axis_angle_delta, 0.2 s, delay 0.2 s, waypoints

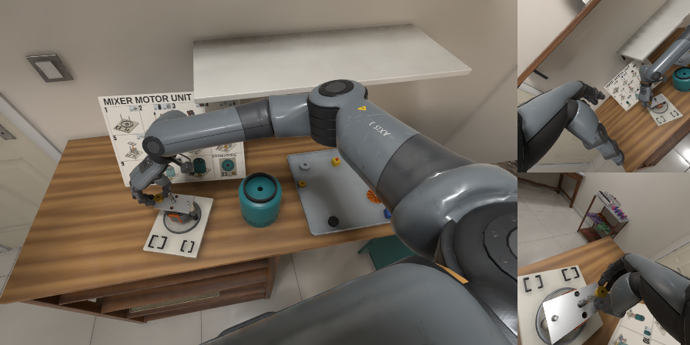R 525 126 1029, 0 0 -100, -13 99 0, 21, tips 17 28 123, 25 67 124, 6 66 123, -13 40 64. L 389 328 1487, 0 1 -100, -94 35 0, 96, tips 17 13 122, 29 -106 123, 6 -107 125, -18 -107 121. Base. Head -20 54. Camera 119 -25 1589, 56 -20 -80, -34 -94 0

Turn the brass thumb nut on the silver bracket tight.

right position: 0.1 0.1 0.1; rotation: 0.00 0.00 1.00 18.2; gripper: 3.3; thumb: 0.0 -0.4 0.0; index: 0.0 0.2 0.0; middle: 0.0 0.3 0.1; ring: 0.0 0.0 0.3
left position: 0.1 0.0 0.0; rotation: -0.08 -1.00 0.02 0.1
base: 0.0 0.0 0.0
